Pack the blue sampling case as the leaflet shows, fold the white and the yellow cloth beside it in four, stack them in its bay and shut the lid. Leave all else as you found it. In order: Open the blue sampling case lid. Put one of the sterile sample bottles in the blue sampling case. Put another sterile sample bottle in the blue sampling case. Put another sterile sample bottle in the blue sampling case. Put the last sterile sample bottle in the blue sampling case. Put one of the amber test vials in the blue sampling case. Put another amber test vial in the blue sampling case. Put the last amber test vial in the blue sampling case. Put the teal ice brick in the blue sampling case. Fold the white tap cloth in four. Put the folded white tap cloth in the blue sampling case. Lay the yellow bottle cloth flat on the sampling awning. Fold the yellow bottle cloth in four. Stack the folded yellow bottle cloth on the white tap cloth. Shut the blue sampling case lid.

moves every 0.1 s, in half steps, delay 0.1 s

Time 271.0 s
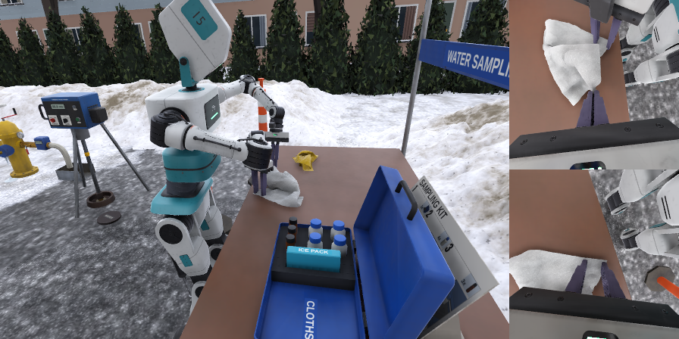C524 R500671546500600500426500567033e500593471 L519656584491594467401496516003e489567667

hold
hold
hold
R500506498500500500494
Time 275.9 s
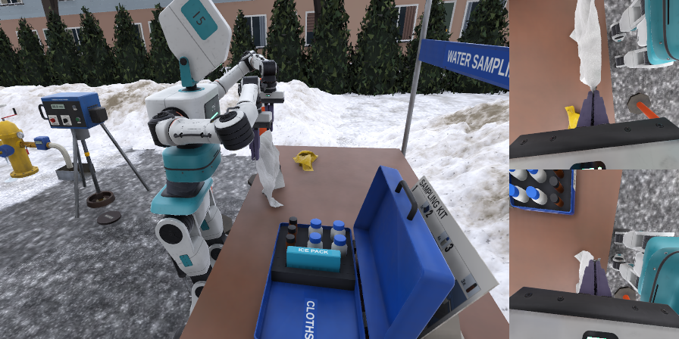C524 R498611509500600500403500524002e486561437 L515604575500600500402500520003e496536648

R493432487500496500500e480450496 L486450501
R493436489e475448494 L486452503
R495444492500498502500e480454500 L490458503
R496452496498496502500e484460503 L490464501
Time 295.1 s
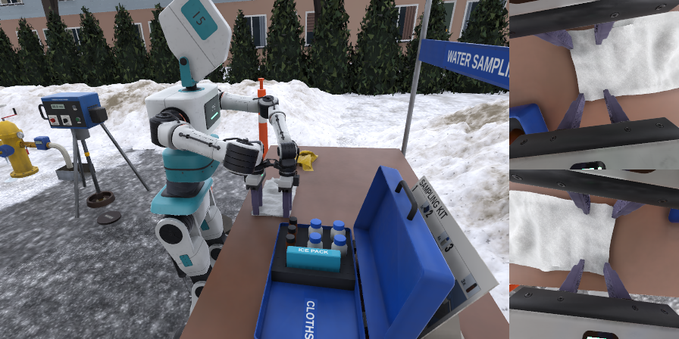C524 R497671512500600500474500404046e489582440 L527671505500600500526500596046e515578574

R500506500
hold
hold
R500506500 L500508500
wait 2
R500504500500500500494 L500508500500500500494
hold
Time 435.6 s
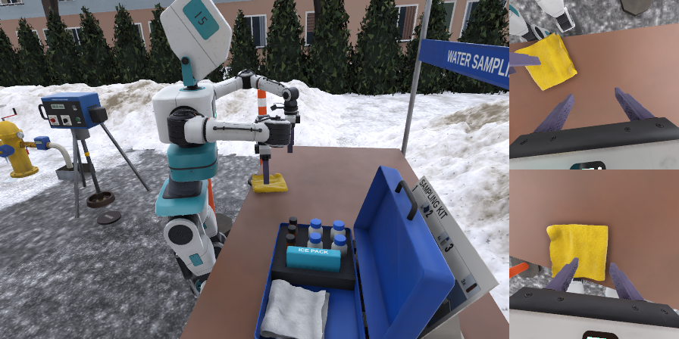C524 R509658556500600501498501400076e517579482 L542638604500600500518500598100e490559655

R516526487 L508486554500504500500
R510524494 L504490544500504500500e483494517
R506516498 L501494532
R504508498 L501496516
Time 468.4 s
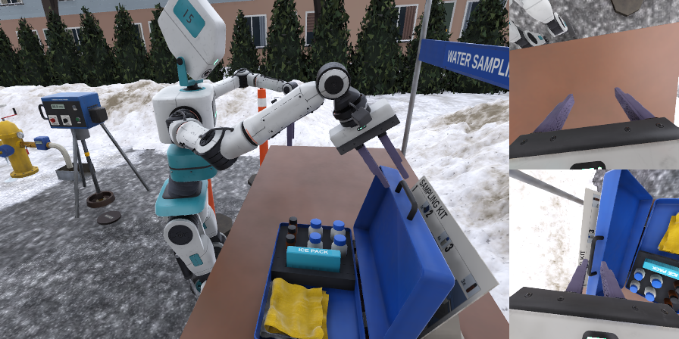C524 R578584400557582498419556517031e479567420 L543635616500600500522499598100e484559661

hold
hold
R504508500
R512516501500502500500
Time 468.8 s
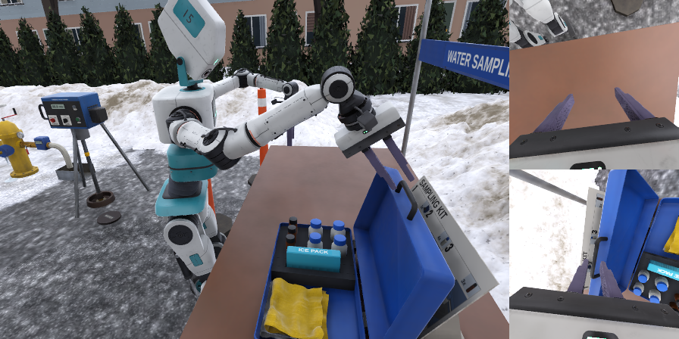C524 R581584399558581498420558516028e479567421 L543635616500600500522500598100e484559661

R516520501
R515522499
R517524498
R517524498
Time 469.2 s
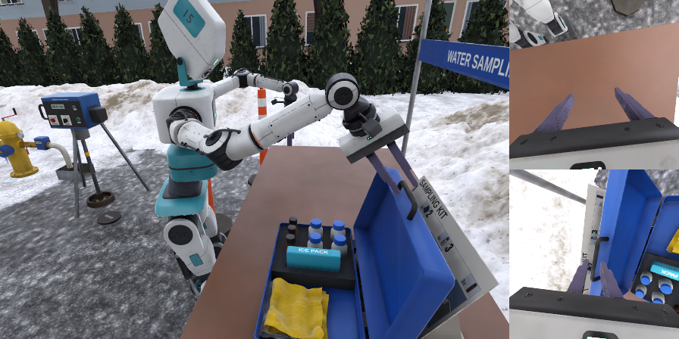C524 R584589399558581497420557517028e481568421 L543635616500600500522500598100e484559661

R515522499
R512518501498500501500
hold
R502502499
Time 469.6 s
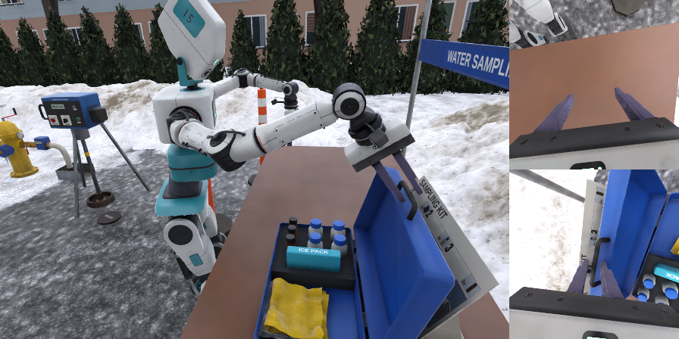C524 R587593399558582497420557517028e483569423 L543635616500600500522499598100e484559661

hold
hold
R500500500500500500497
R500500500500500500496
hold
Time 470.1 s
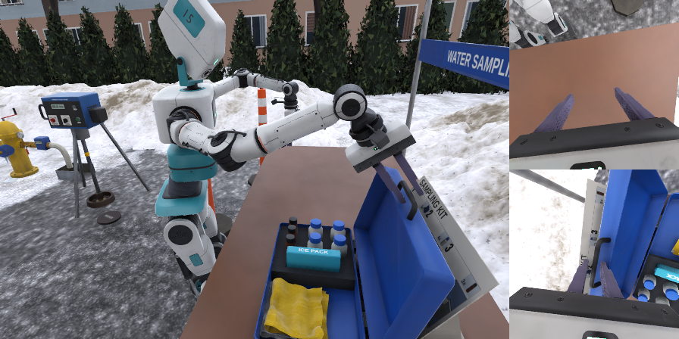C524 R587594399558582497420557517028e483569423 L543635616500600500522500598100e484559661

R500500500500500500497
hold
R500500500500500500497
hold
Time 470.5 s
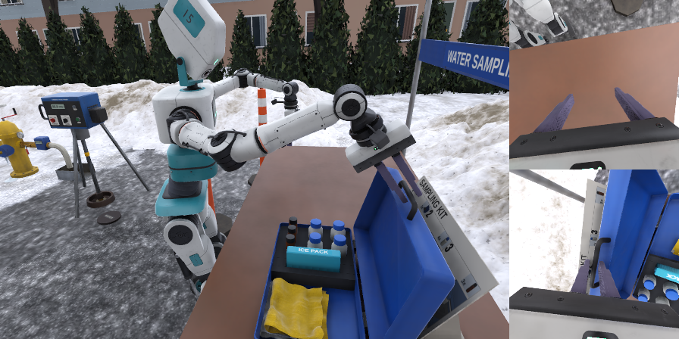C524 R587594399558582497420557517018e483569423 L543635616500600500522500598100e484559661

R500500500500500500497
hold
R500500500500500500497
hold
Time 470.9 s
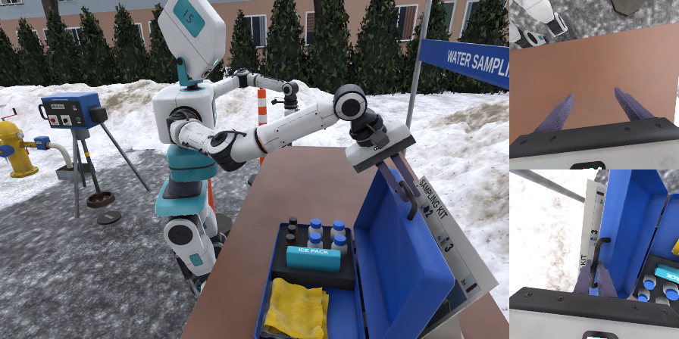C524 R587594399557582497420557517012e483569423 L543635616500600500522500598100e484559661

R500498500500500500497
hold
R502498499499500498500
hold
hold
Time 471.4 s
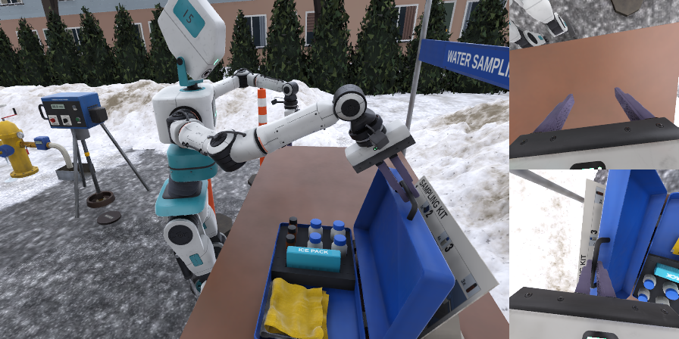C524 R587594399558582496420557517012e483570423 L543635616500600500522500598100e484559661

R494494501
R484492504500500500500
R473488505501498502500
R465486506 L498500501500502500500
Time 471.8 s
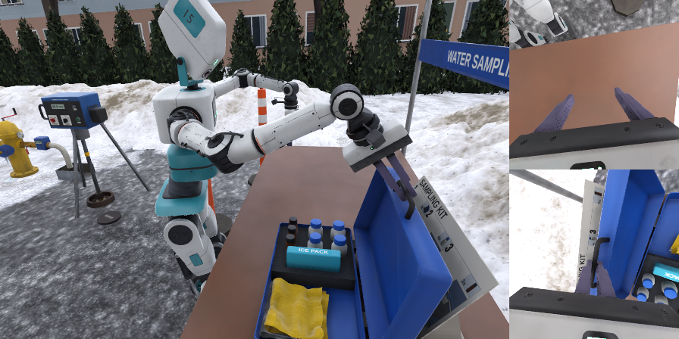C524 R585593399557582497420557518012e481570422 L543635616500600500522500598100e484559661

R459484507
R453484508499500503500
R449486510
R449488510499500503500
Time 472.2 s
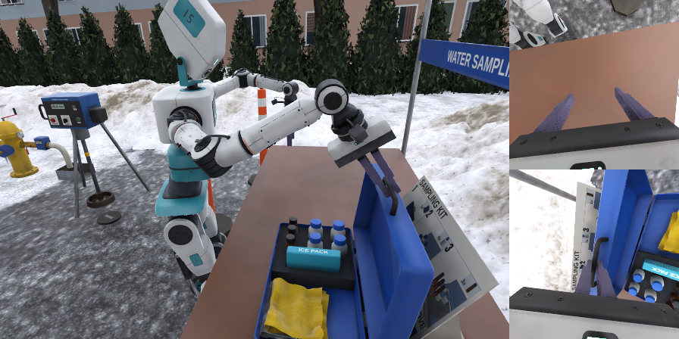C524 R577592401556583497419556518012e474571418 L543635616500600500523500597100e484559661

R448488508
R448490508499498503500
R448492508
R449494510499500503500
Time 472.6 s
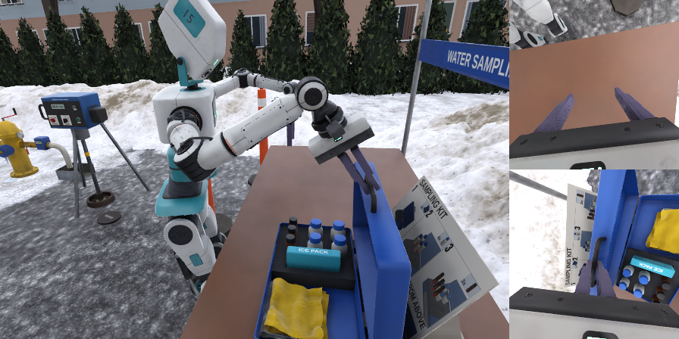C524 R565591404554584498418554517012e464571414 L543635616500600500522500597100e484559661

R448498508
R448500508499500503500
R448502508
R451504509499498503500
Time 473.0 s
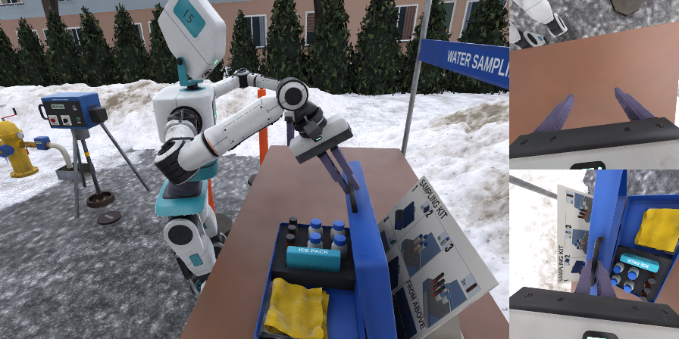C524 R554592406553585498417552518012e454571411 L543635616500600500522500597100e484559661

R451506509
R448508508499500503500
R448510508500500504500
R453512508
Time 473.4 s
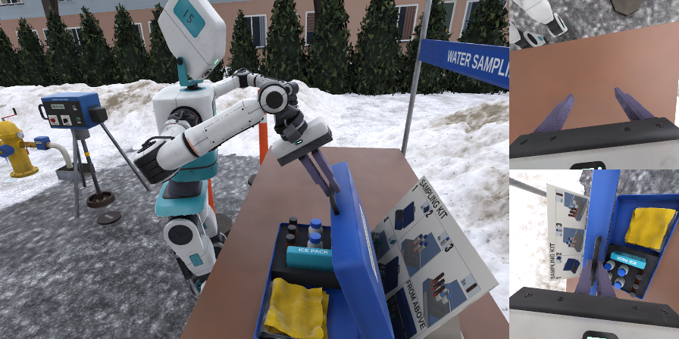C524 R544594408552586498416551518012e443570410 L543635616500600500522500597100e484559661

R456512506499500503500
R461512506
R470508504501500502500
R479506502
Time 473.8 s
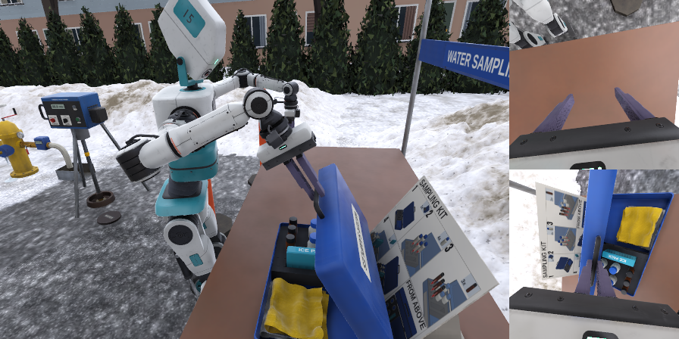C524 R536597410550586498415550518012e433568410 L543635616500600500522500597100e484559661

R487502500
hold
hold
hold
R490500498499500503500
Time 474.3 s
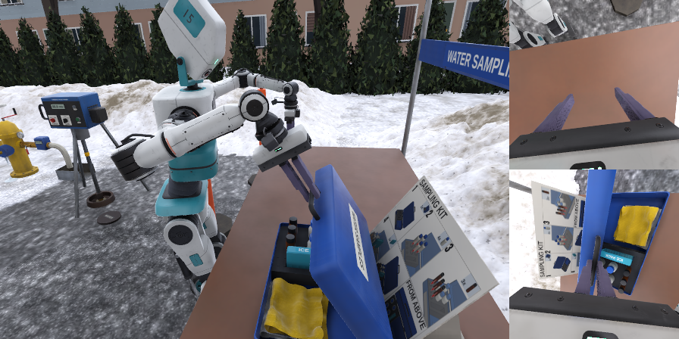C524 R534598410550587499415549518012e430568410 L543635616500600500522500597100e484559661

R484504499
R476510501
R470514502499500503500
R463520503
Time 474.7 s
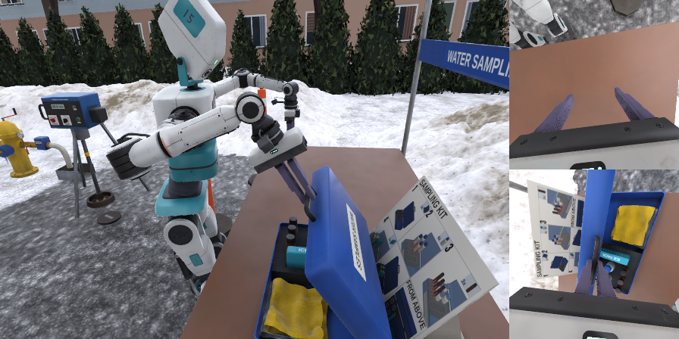C524 R530600411549587499414548518012e427567411 L543635616500600500522500597100e484559661

R460524505497500504500
R457528504498500505500e460504509
R459530503
R462530504500500504500
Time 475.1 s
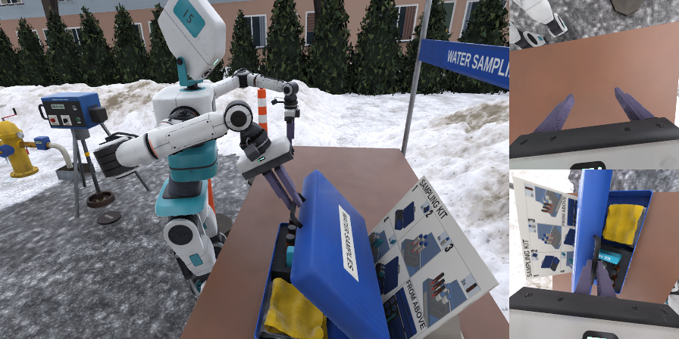C524 R522606413547588499413547518012e419567413 L543635616500600500522500597100e484559661

R462532504
R462534504
R463536503500500504500
R465536502
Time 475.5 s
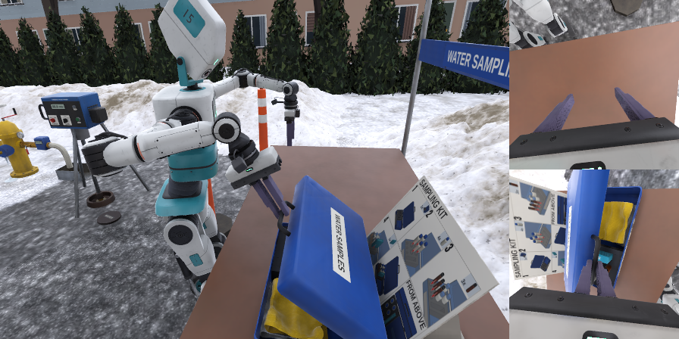C524 R515613414546589499413546518012e410567416 L543635616500600500522500597100e484559661

R465538502500500504500
R467540501
R469540500498502505500
R470542499e480506510
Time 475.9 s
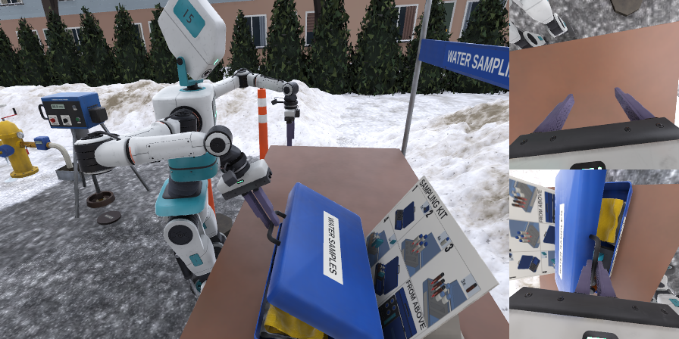C524 R508622416545589500412544518012e404566419 L543635616500600500522500597100e484559661

R471544501500500504500e480508510
R473542500500500504500
R475544499
R477544498500500504500 L500500500
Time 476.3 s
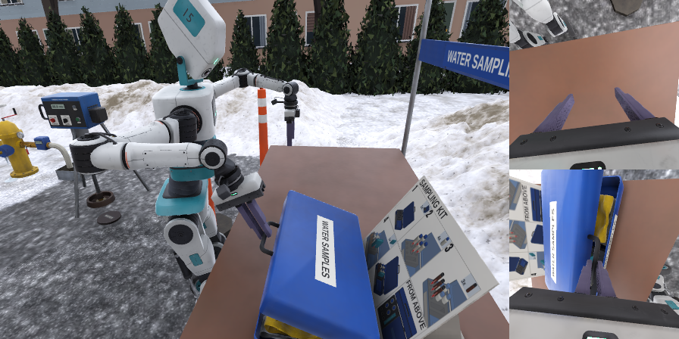C524 R504630416543590500411542518012e400567421 L543635616500600500522500597100e484558661

R479544497500500504500
R481540498500502504500
R483534497500502504500
R486528498
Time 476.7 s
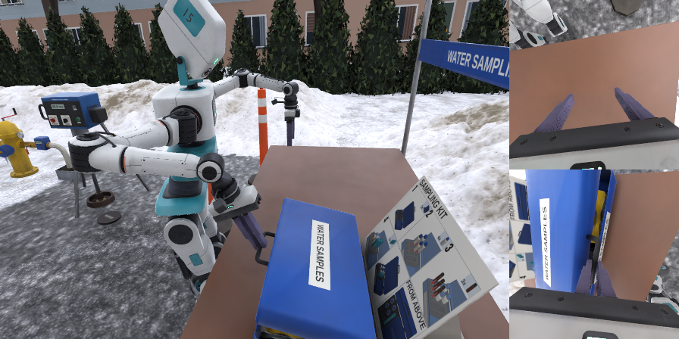C524 R500640417542591500411541518012e398567422 L543635616500600500522500597100e484558661

R489522496500500504500
R491512496
hold
hold
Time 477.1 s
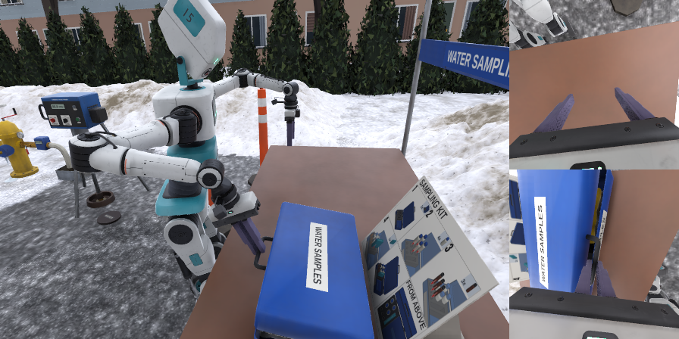C524 R499644417541591501410540518012e398566422 L543635616500600500522500597100e484558661

R494504496
R492508497499502503500
R492510497
R492512497e500506500
R492512497
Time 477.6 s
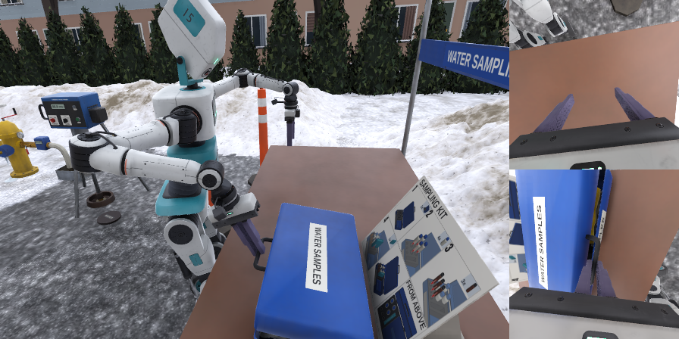C524 R499645417540591500410540518012e398566422 L543635616500600500522500597100e484558661

R492512497500502504500
R489512496
R489512496
R492512497
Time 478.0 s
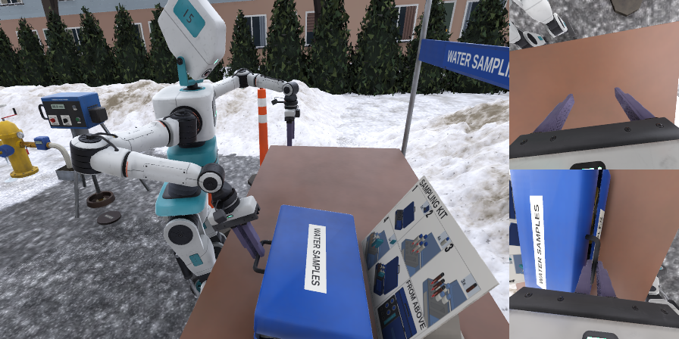C524 R498648417540592500410539519012e399567422 L543635616500600500522500597100e484558661

R492512497
R492514497
R492514497502502504500
R492514497
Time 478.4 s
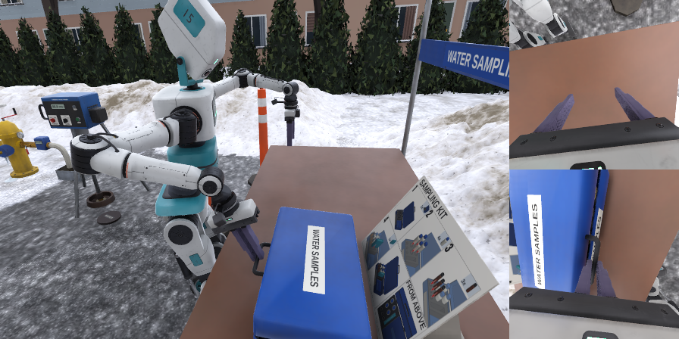C524 R498650417540592500410539519012e399567421 L543635616500600500522500597100e484558661

R492514497
R497496499500500500500
R496494497501502502500
hold
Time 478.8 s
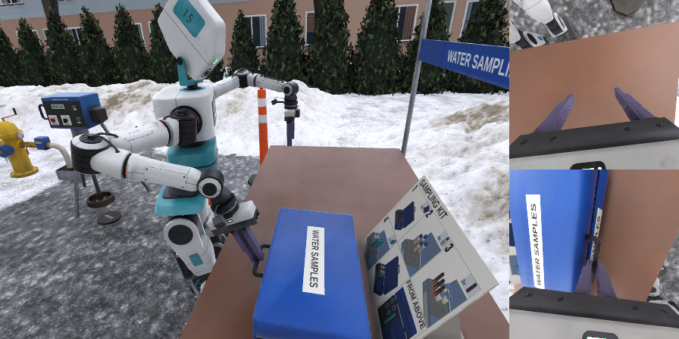C524 R498650417540592500410539518012e399567421 L543635616500600500522500597100e484558661

hold
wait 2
R495502498
R492504497500502504500
R492508497
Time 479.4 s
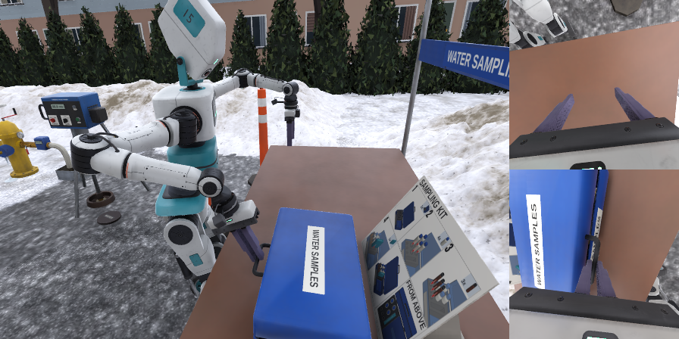C524 R498650417540592500410539519012e399567421 L543635616500600500522500597100e484558661

R492510497
R490512498
R490516498
R490518498
